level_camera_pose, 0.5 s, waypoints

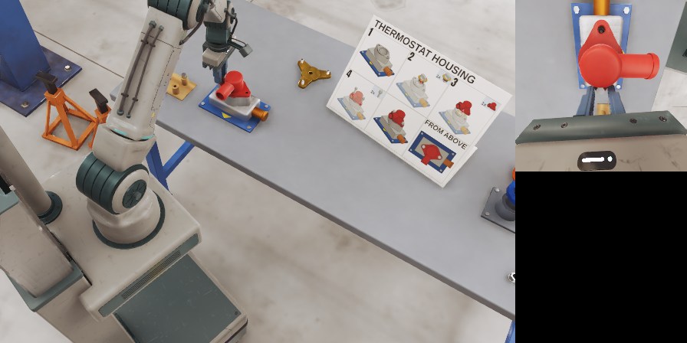R -84 1033 999, -1 100 1, -45 0 -90, 22. Base. Camera 1144, 2 84 54, 100 -2 0
R479758500499600501455500410022 B500500500

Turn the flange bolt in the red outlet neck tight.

R479758500500600500447500415000
